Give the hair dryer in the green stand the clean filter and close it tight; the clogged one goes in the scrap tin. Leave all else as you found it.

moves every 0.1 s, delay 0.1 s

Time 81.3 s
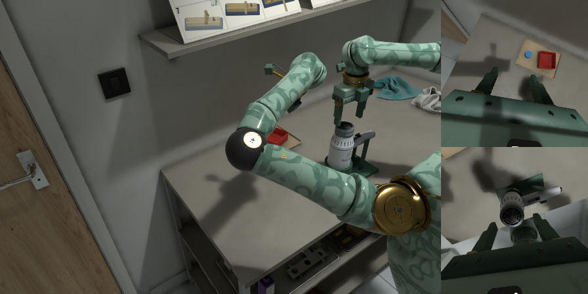C537 R588644460500600500592500540075e658600448 L527634462461582543574500567064e506605382

R501520500
R501514500
R500507499
hold
hold
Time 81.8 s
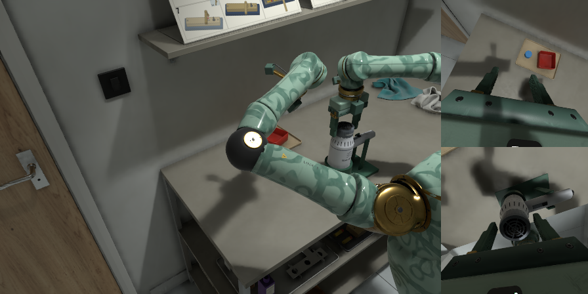C537 R587654461500600500592500539075e658605450 L527634462461582543574500567064e506605382

R501500500499500500460
R501500500499500500460
R500499500500500500460
R500499499500500500490
R500499499500500500490
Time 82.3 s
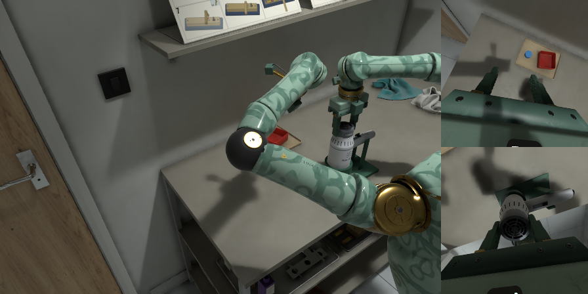C537 R587654461500600499592500539056e658605450 L527634462461582543574500567064e506605382

R501499499500500500490
hold
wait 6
R501498499
hold
hold
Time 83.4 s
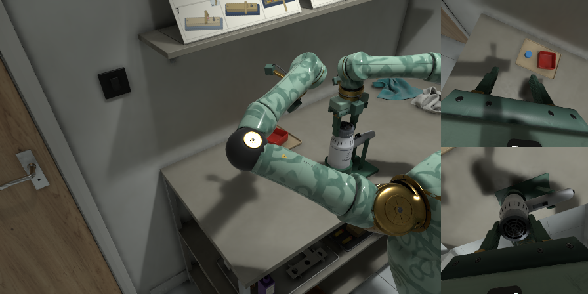C537 R587654461500600499592500539056e658605451 L527634462461582543574500567064e506605382

hold
R500498499500486500500
R500498499500471500500
R500499499500458500500
R500499499500449499500
R500499499499446499500
